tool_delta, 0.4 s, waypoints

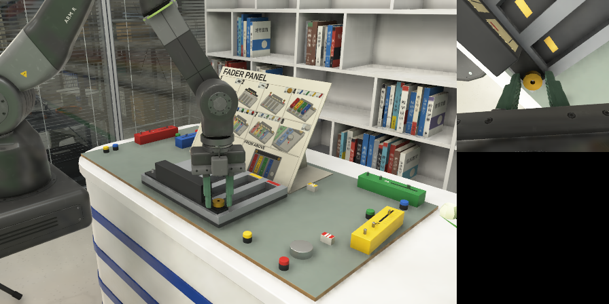R -24 403 797, 0 100 0, 99 0 13, 34. Base. Camera 465, 0 34 94, 100 1 0

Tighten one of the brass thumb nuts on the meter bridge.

R500500500500500395500 B500500500
